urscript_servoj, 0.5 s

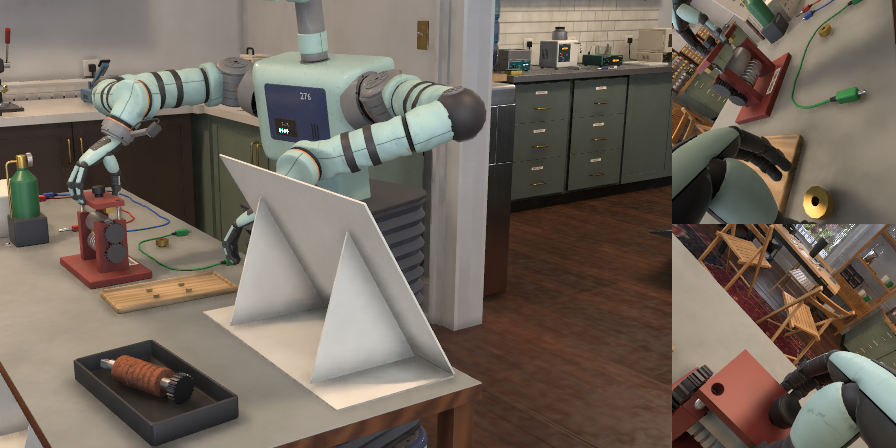R joints 88 40 -66 93 86 -108 119, 582 -56 148, 0 3 -100, 97 -24 -1, 50, tips 13 8 105, 18 70 105, 3 71 105. L joints 68 83 -74 120 96 -41 6, 445 220 49, 0 0 -100, -54 84 0, 50, tips 13 -7 104, 18 -70 105, 4 -70 105. Torso joints 211. Base. Camera 1456 1317 496, -73 -64 -25, -66 75 0
servoj([1.5427, 0.6927, -1.1456, 1.6289, 1.4948, -1.8887, 2.0849]) # right
rq_move(98) # right
set_thumb([0.013, 0.008, 0.105]) # right
set_index([0.018, 0.070, 0.105]) # right
set_middle([0.003, 0.071, 0.105]) # right
servoj([1.1833, 1.4400, -1.2833, 2.0909, 1.6797, -0.7157, 0.1011]) # left
rq_move(96) # left
set_thumb([0.013, -0.007, 0.104]) # left
set_index([0.018, -0.070, 0.105]) # left
set_middle([0.004, -0.070, 0.105]) # left
set_torso([0.211])
set_base([0.000, 0.000, 0.0000])

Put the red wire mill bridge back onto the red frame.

servoj([1.5211, 0.6885, -1.1512, 1.6298, 1.4650, -1.8661, 2.0799]) # right
rq_move(145) # right
set_thumb([0.016, 0.044, 0.094]) # right
set_index([0.017, 0.045, 0.100]) # right
set_middle([0.003, 0.058, 0.102]) # right
servoj([1.1830, 1.4405, -1.2834, 2.0917, 1.6787, -0.7154, 0.1018]) # left
rq_move(95) # left
set_thumb([0.013, -0.008, 0.104]) # left
set_middle([0.004, -0.071, 0.105]) # left
set_base([0.000, 0.000, -0.0005])
